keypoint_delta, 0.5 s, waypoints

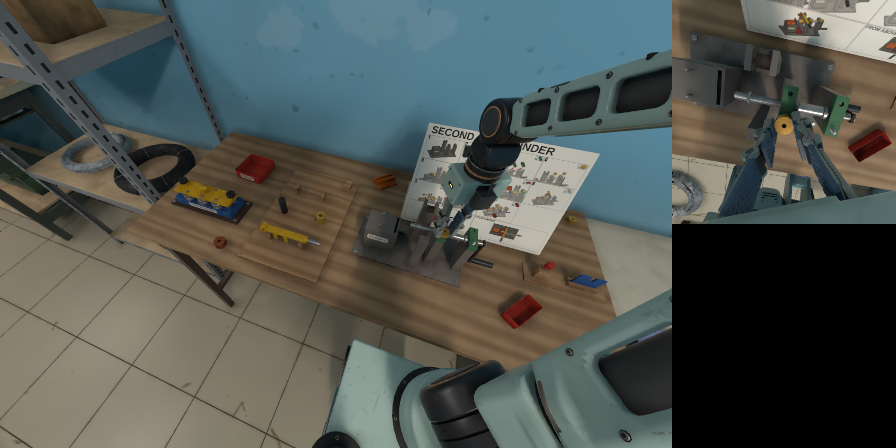R 270 486 350, 0 100 0, 99 0 12, 24. Base. Camera 641, 0 80 60, 100 0 0

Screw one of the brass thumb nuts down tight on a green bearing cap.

R499500498535500522470500478 B500500500
